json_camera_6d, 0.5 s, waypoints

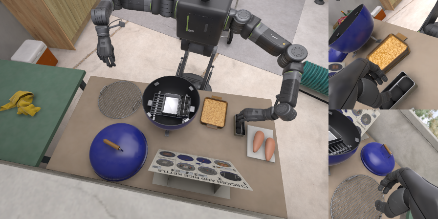R -289 -267 900, 3 45 89, 0 89 -45, 21, tips 15 29 124, 24 64 125, 6 65 126, -10 40 66, -21 39 59. L 473 55 938, 3 46 89, 92 33 -20, 22, tips 15 -28 124, 21 -65 125, 4 -66 125, -12 -66 121, -28 -67 109. Base. Camera 973, -3 -45 -89
{"right": {"position": [-0.289, -0.267, 0.900], "rotation": [1.000, -0.017, -0.025, 0.004, 0.893, -0.449], "gripper": 0.021, "thumb": [0.015, 0.029, 0.124], "index": [0.024, 0.064, 0.125], "middle": [0.006, 0.065, 0.126], "ring": [-0.010, 0.040, 0.066], "little": [-0.021, 0.039, 0.059]}, "left": {"position": [0.473, 0.055, 0.938], "rotation": [0.384, -0.824, 0.417, 0.923, 0.330, -0.198], "gripper": 0.022, "thumb": [0.015, -0.028, 0.124], "index": [0.021, -0.065, 0.125], "middle": [0.004, -0.066, 0.125], "ring": [-0.012, -0.066, 0.121], "little": [-0.028, -0.067, 0.109]}, "base": [0.000, 0.000, 0.000]}

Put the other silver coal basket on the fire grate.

{"right": {"position": [-0.289, -0.267, 0.900], "rotation": [1.000, -0.017, -0.024, 0.004, 0.893, -0.450], "gripper": 0.021, "thumb": [0.015, 0.029, 0.124], "index": [0.024, 0.064, 0.125], "middle": [0.006, 0.065, 0.126], "ring": [-0.010, 0.040, 0.066], "little": [-0.022, 0.039, 0.060]}, "left": {"position": [0.475, 0.076, 0.978], "rotation": [0.384, -0.823, 0.419, 0.923, 0.329, -0.201], "gripper": 0.022, "thumb": [0.015, -0.028, 0.124], "index": [0.021, -0.065, 0.125], "middle": [0.004, -0.066, 0.125], "ring": [-0.012, -0.066, 0.121], "little": [-0.028, -0.067, 0.109]}, "base": [0.000, 0.000, 0.000]}
